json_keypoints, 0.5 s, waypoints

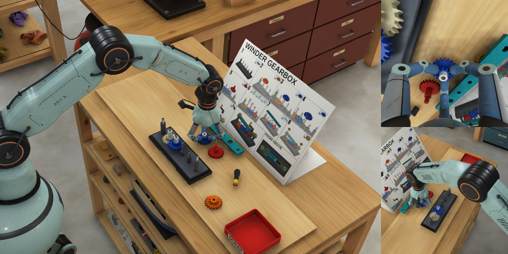R 561 -174 22, -1 0 -100, 99 -14 -1, 24, tips 0 -21 132, 17 10 131, -17 10 132. Base. Camera -288 -1022 1222, 49 53 -69, 75 -66 2
{"arm": {"points": [562.4, -174.6, 141.9, 539.5, -171.0, 22.2, 583.2, -177.0, 21.7], "thumb": [0.0, -21.2, 131.9], "index": [16.9, 9.6, 131.4], "middle": [-17.0, 9.6, 131.7]}, "base": [0.0, 0.0, 0.000]}

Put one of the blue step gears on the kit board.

{"arm": {"points": [561.4, -174.4, 139.5, 546.1, -172.0, 19.6, 575.9, -175.9, 19.4], "thumb": [0.0, -18.6, 130.7], "index": [14.9, 8.6, 130.4], "middle": [-13.9, 7.6, 130.7]}, "base": [0.4, -0.2, 0.000]}
